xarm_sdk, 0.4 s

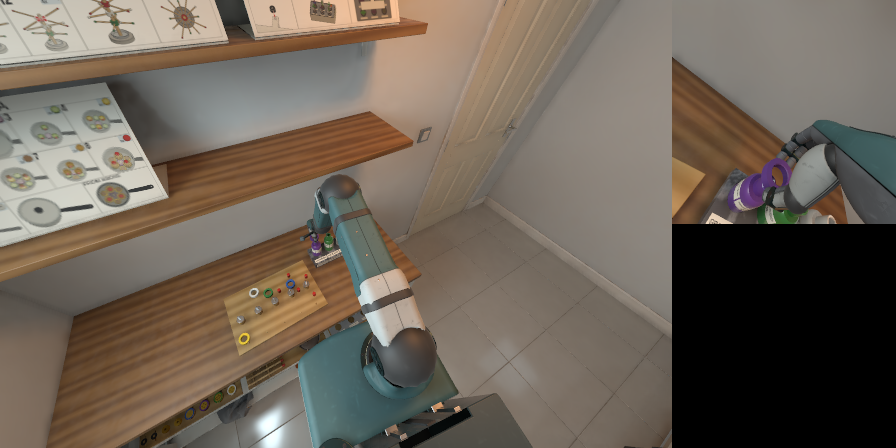R 679 32 185, 0 0 -100, 100 2 0, 38, tips 15 19 124, 22 72 125, 4 72 126. Base. Camera 13 147 1059, 61 -21 -76, -33 -94 0
arm.set_servo_cartesian([678.6, 31.8, 185.2, -180.0, -0.2, 91.4])
arm.set_gripper_position(333)
arm.move_thumb(14.9, 19.3, 124.2)
arm.move_index(21.5, 72.0, 125.4)
arm.move_middle(3.5, 71.9, 125.6)
base.move(0.0, 0.0, 0.0)

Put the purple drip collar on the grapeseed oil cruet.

arm.set_servo_cartesian([679.7, 26.0, 175.4, -180.0, -0.1, 91.2])
arm.set_gripper_position(205)
arm.move_thumb(15.8, 32.8, 121.8)
arm.move_index(20.6, 63.6, 123.9)
arm.move_middle(3.9, 67.4, 124.3)
base.move(0.2, 0.0, 0.0)
